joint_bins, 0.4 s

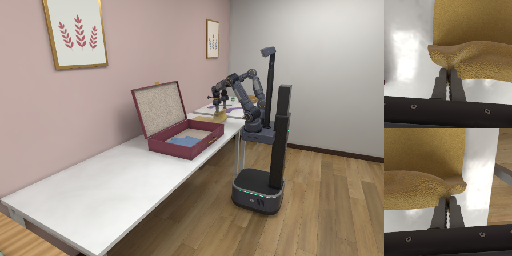R joints -7 27 4 93 -22 72 22, 457 -180 937, -9 -1 -100, -1 -100 1, 4. L joints -28 38 0 85 -16 72 35, 458 26 936, -9 0 -100, -1 -100 0, 4. Torso joints 443. Base. Camera -423 2139 1501, 46 -83 -31, -88 -48 -2

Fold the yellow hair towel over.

132 139 127 120 130 129 123 0 136 138 135 120 125 130 127 0 128 128 128 128
